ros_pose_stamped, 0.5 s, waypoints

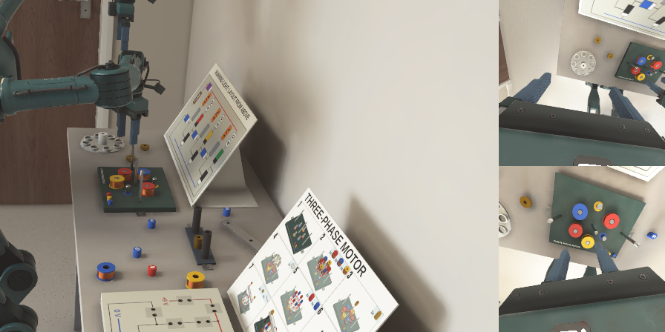R 437 32 155, 0 1 -100, 46 -89 0, 48. L 448 348 333, 0 0 -100, 0 -100 0, 110. Base. Camera 188 -1735 896, 30 86 -41, 95 -27 13
right_pose: {position: {x: 0.4374, y: 0.0324, z: 0.1554}, orientation: {x: -0.971, y: -0.239, z: -0.003, w: 0.003}}
right_gripper: {position: 0.0479}
left_pose: {position: {x: 0.4480, y: 0.3482, z: 0.3328}, orientation: {x: 1.000, y: 0.000, z: 0.000, w: 0.000}}
left_gripper: {position: 0.1100}
base: {forward: 0.0000, left: 0.0000, turn_left: 0.000}

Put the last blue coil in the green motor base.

right_pose: {position: {x: 0.3982, y: -0.1440, z: 0.1409}, orientation: {x: -0.990, y: -0.143, z: 0.002, w: 0.002}}
left_pose: {position: {x: 0.4480, y: 0.3480, z: 0.3325}, orientation: {x: 1.000, y: 0.000, z: 0.000, w: 0.000}}
base: {forward: -0.0001, left: -0.0002, turn_left: 0.000}
